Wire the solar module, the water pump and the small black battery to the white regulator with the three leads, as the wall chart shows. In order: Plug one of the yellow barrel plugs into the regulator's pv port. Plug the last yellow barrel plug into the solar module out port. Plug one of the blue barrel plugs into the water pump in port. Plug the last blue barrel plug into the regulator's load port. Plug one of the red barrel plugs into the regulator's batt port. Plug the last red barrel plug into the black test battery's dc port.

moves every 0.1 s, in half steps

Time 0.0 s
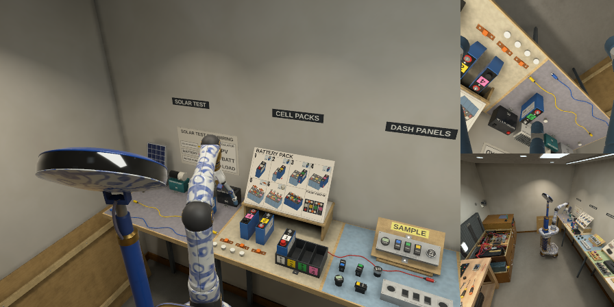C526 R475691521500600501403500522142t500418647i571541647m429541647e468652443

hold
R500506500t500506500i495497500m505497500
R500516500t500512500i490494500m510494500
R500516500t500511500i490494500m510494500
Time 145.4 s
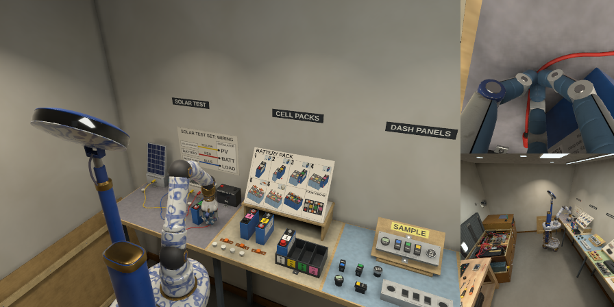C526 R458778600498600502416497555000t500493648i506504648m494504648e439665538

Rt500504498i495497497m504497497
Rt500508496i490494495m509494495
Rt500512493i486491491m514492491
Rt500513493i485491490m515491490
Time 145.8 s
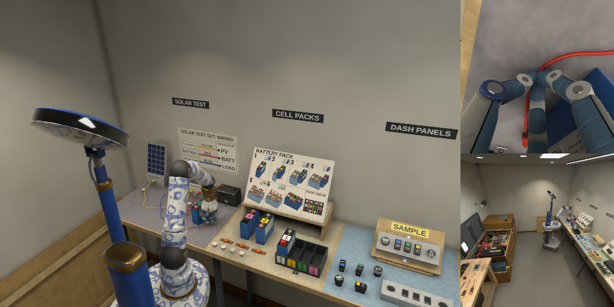C526 R458778600498600501416497555000t500494648i505504648m494503648e439665538

hold
R504504495500502500500m515491491
R510502486500504500500
R516502474500508500500
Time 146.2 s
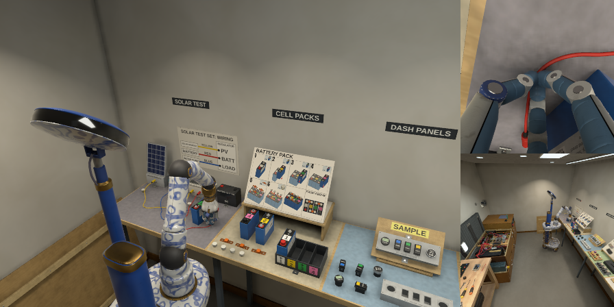C526 R459778598498600502417497556000t500495647i505504648m494504648e440665538

R520502466500514500500
R521502463500518500500
R521502461500518500500
R523502459498518501500
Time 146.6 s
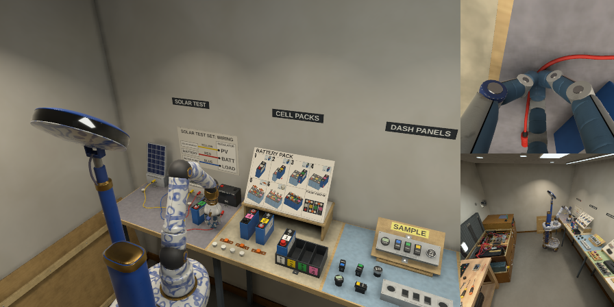C526 R463778591498600503425497566000t500495647i505504648m494504648e440662533

R522502462498518501500
R519500467499516498500
R515500472499512498500
R511502480
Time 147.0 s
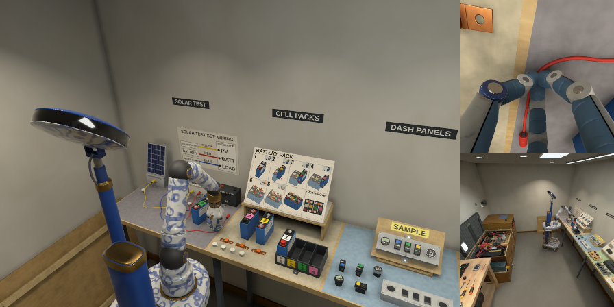C526 R467778584498600502431497573000t500495647i505504648m494504648e441661530

hold
hold
hold
R507482507500504500500t500512494
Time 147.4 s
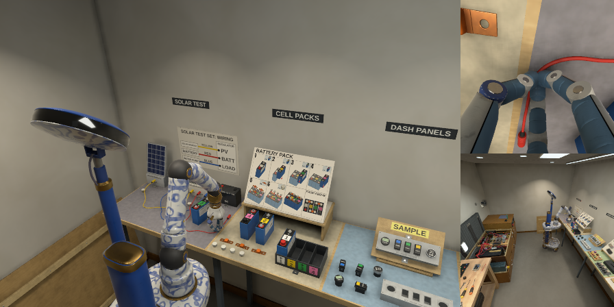C526 R467778584498600502432497573000t500495647i505504648m494504648e441660529

R513464515500508500500t500507496i490493493m510493493
R514464520500518500500t500498498i499499496m501499496
R513478522497528500500t500492499i507503498m494503498
R513488522497536500500t500491499i507504499m493504499
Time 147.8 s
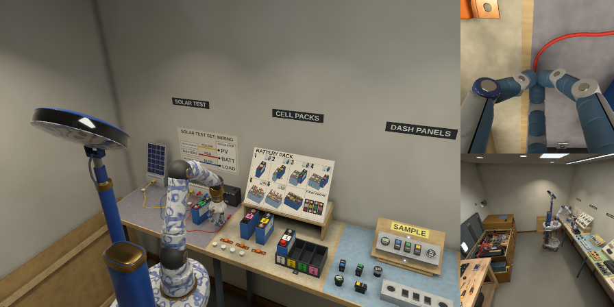C526 R470771588498600501444498583004t500489646i508505646m492505646e440660529

R514492520499536498500
R513492518499536498500t500497500
R514494520499536498500
R514498520499536498500
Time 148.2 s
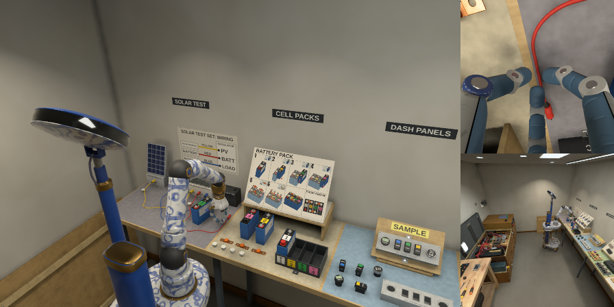C526 R473770592500600501467499595014t500484647i513508647m487508647e440662532

R515500521500536500500
R514504520500534500500
R513508518499530498500
R509508513499520498500
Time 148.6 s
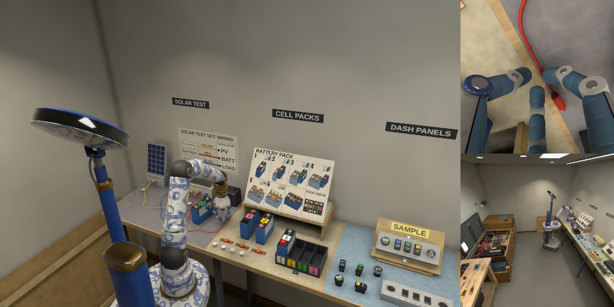C526 R476771596500600500490500599015t500484647i513508647m487508647e441664537

R506504508500510500500
hold
hold
hold
R509506516500498500500e500510517
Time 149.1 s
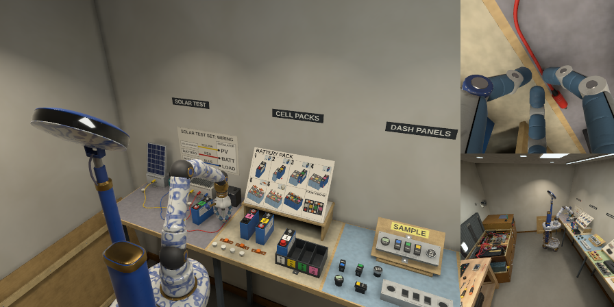C526 R476771597500600500492500600015t500484647i513508647m487508647e441665538

R518514529500496500500e506522533
R521524537500496500500
R519528531
R513528518
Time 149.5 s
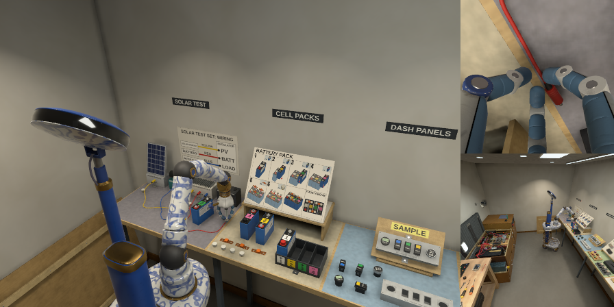C526 R480776603500600500490500600015t500485647i513508647m487508647e443670545

R506524508
R501514502
hold
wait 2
R500504500
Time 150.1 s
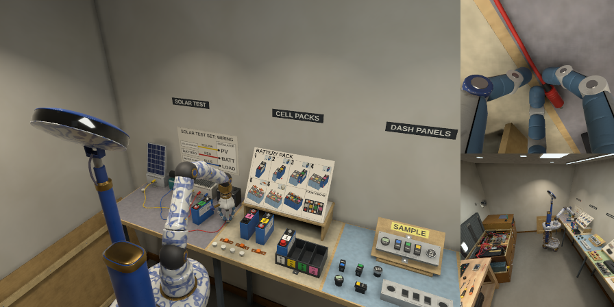C526 R481778604500600500490500600014t500485646i513507646m487507646e444672547

Rm499501500
Ri501501500
Rm499502500
hold
R500502500500498500500t500502501i499499501m501500501
Rt500504501i497498501m503498501
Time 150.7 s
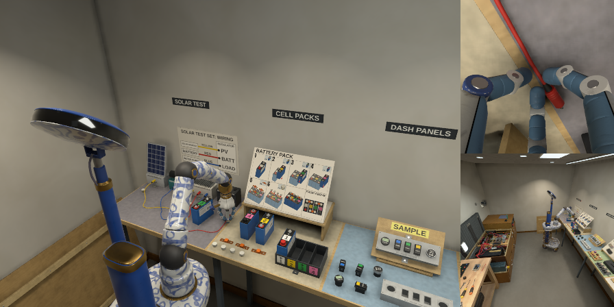C526 R481778604500600500490500599014t500485646i513508646m487508646e444672547

Rt500505500i496498500
Rt500506500i495497500m505497500
Rt500506500i495497500m505497500
Rt500506500i495497500m505497500
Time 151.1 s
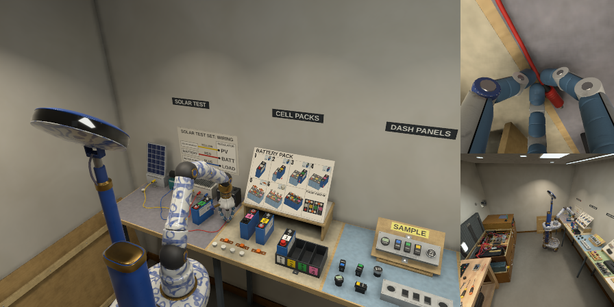C526 R481778604500600500489500599006t500490648i510507648m490505647e444672547

Rt500507499i494496499m506497499
Rt500509498i493495498m507496498
Rt500504498i497497498m508496498
Rt500506497i494496497m506497497
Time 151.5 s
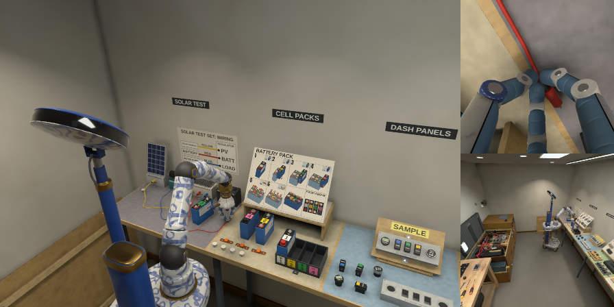C526 R481778604500600500489500599003t500492649i509506649m492504649e444672547

Rt500510495i490493494m510495494
Rt500513494i485491492m513493492
R499506498t500513493i484490491m514492491
R499500498
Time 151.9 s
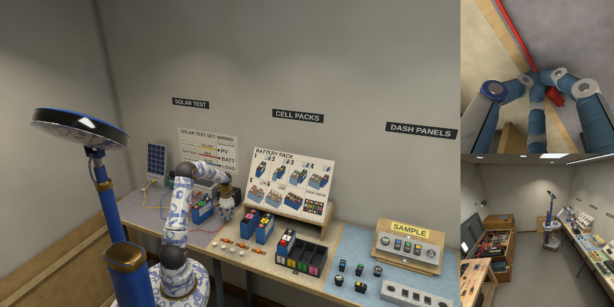C526 R481778604500600500489500599000t500494648i509506648m493503648e444672547

R500492497
R502482499
R500472500
R498468501
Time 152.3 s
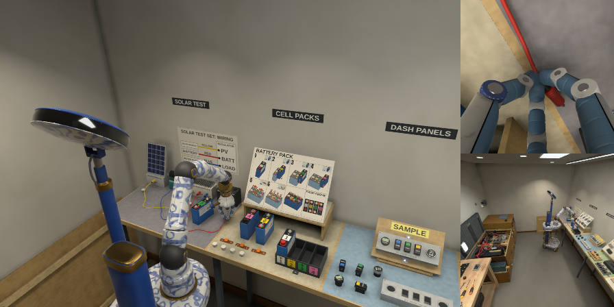C526 R481775604500600500489500599000t500494648i509505648m493503648e443671545

R500466500
R500478500
R500492500
hold
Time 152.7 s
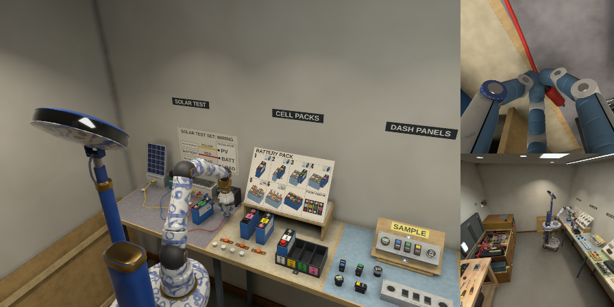C526 R481770604500600500489500599000t500494648i509505648m493503648e443669544

hold
R496484515500504500500
R491472536500508500500
R482472561500516500500
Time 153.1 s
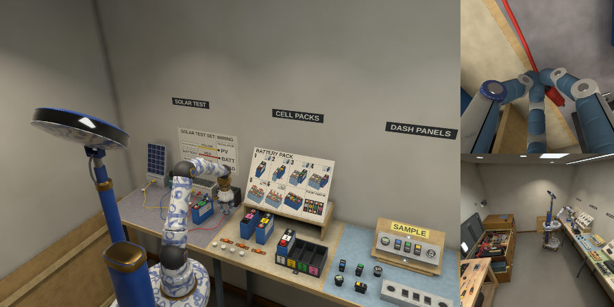C526 R480768606500600500491500600000t500494648i509505648m493503648e442670545

R475482579500522500500
R468494586500522500500
R463502580500520500500
R465512551
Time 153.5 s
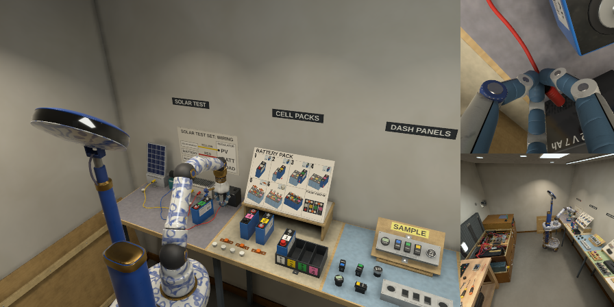C526 R473765624500600499507501600000t500494648i509505648m493503648e440678555

R473518521501506502500
R483514504503502500500
R493508500
R497502500
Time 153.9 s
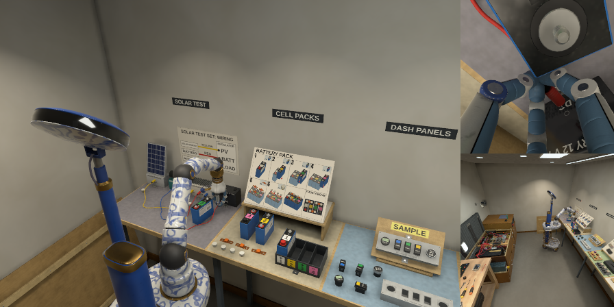C526 R469768627500600500510500600000t500494648i509505648m493503648e439680556

hold
hold
R505496504
R510494508498500501500
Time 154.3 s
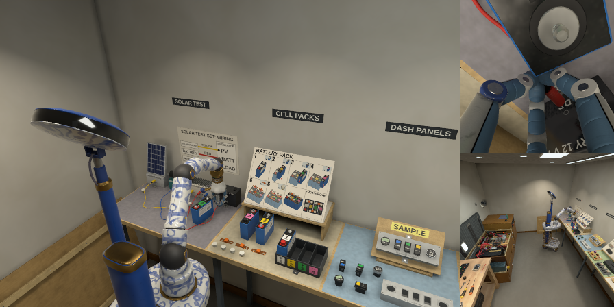C526 R470768627500600500510500600000t500494648i509505648m493503648e439680556

R512496511
R511500509
R506502505500502500500
hold
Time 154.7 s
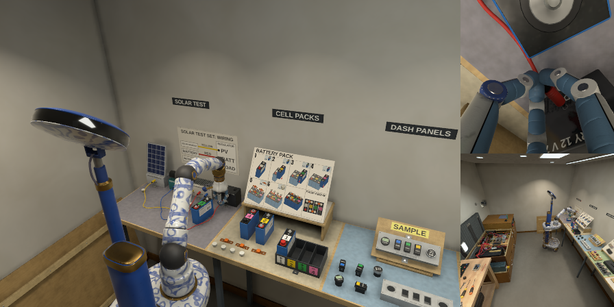C526 R472768629499600499511501599000t500494648i509505648m493503648e440682558

R500500500
hold
hold
R502500503
R505502507
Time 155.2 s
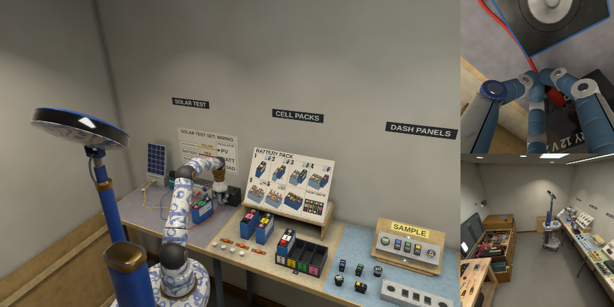C526 R472768629499600499511501599000t500494648i509505648m493503648e441682558

R505504507
R505506504
R505504504
R506504505
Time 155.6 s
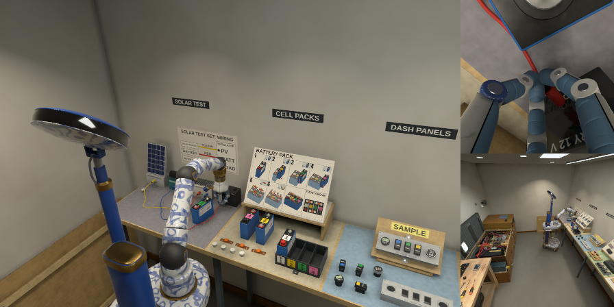C526 R473769630499600499511501599000t500494648i509505648m493503648e441684560

R505504507
R506504508
hold
hold
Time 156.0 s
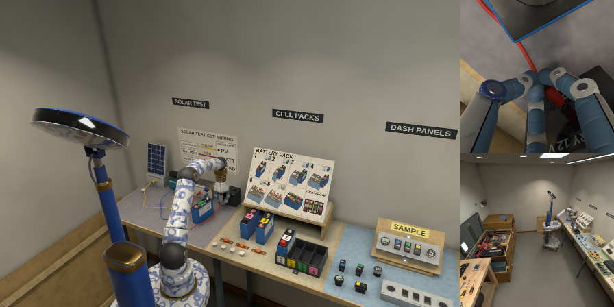C526 R474770631499600499511501599000t500493648i509504648m494502647e442685561

hold
R503498508502500499500
R505496514503500498500
R506496515507500495500
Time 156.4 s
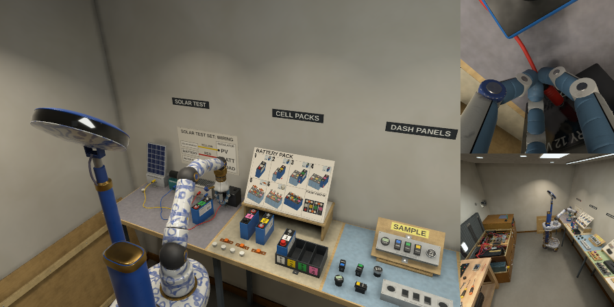C526 R474769632500600500511500599000t500492648i510503648m494501647e442686561

R508498514508500497500t500514493
R508498511506500498500
hold
R504498509503500498500
